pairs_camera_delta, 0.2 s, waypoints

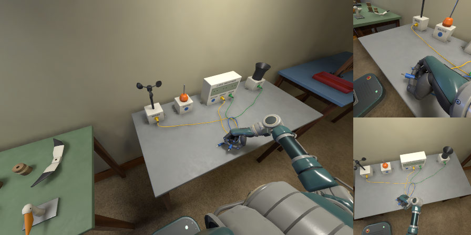R 281 156 680, -32 88 36, -78 -45 42, 1, tips 18 35 106, 18 57 108, 6 45 63, -10 42 56, -22 42 51. Base. Head -24 48. Camera 646, 0 -67 -74

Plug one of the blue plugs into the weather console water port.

position x=+1 y=-8 z=+7 rotation rx=+0.2 ry=+2.6 rz=+3.0 grip=-1 thumb thumb_x=+1 thumb_y=+9 thumb_z=-4 index index_x=+2 index_y=-9 index_z=-4 middle middle_x=+0 middle_y=-1 middle_z=+1 ring ring_x=+0 ring_y=+0 ring_z=+0 little little_x=+0 little_y=+0 little_z=+0 | base forward=+0 left=+0 turn_left=+0.0
